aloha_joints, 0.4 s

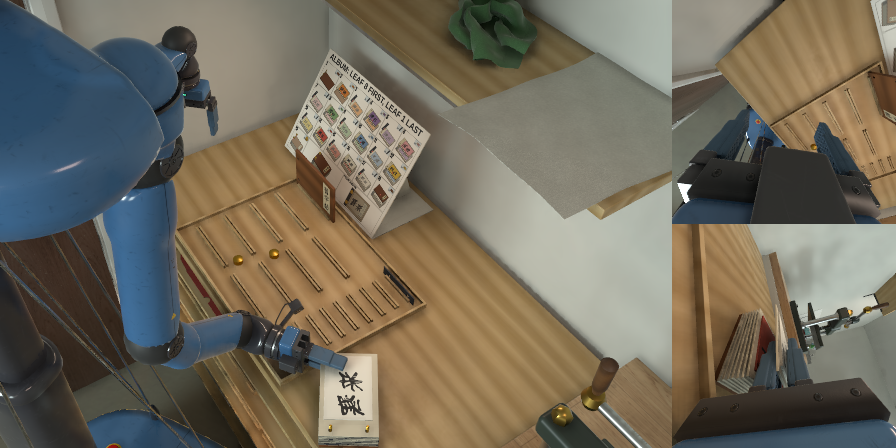R joints 2 -16 65 -93 -82 -132, 254 -443 865, 10 -99 -5, -11 -6 99, 14. L joints -10 30 80 0 -110 25, 596 125 1025, 0 0 -100, 26 -96 0, 94. Torso joints 806. Base. Camera -505 -810 2136, 62 31 -72, 46 -89 1
[-0.173, 0.521, 1.402, 0.001, -1.920, 0.440, 1.00, 0.038, -0.282, 1.137, -1.630, -1.432, -2.312, 0.14, 0.806, 0.000, 0.000, 0.000]

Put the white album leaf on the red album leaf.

[-0.173, 0.521, 1.401, 0.001, -1.919, 0.440, 1.00, -0.295, -0.276, 1.153, -1.400, -1.691, -2.301, 0.14, 0.806, 0.000, 0.000, 0.000]
